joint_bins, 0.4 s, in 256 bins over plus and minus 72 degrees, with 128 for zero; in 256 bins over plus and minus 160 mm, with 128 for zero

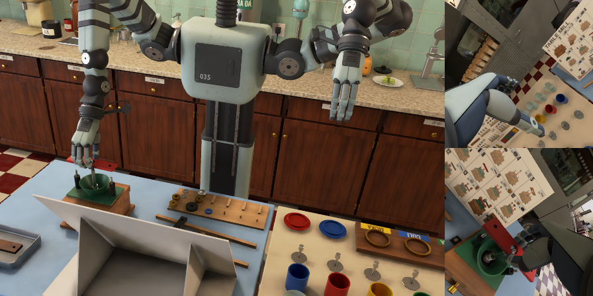R joints 146 20 -1 128 4 19 -20, 466 -249 197, -1 0 -100, 100 5 -1, 24, tips 13 21 104, 18 58 105, 4 58 105, -11 57 102. L joints 170 61 47 110 79 -17 -47, 438 343 445, 0 0 -100, -100 0 0, 81, tips 13 10 103, 18 -89 104, 3 -89 105, -11 -90 102. Torso joints 814. Base. Camera 1241 282 776, -84 -19 -51, -25 97 6

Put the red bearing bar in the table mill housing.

119 129 128 126 126 135 126 29 128 128 128 128 128 128 128 128 128 128 128 128 128 128 128 128 128 128 128 255 128 128 128 128 128 128 128 128 128 128 128 128 128 128 128 128
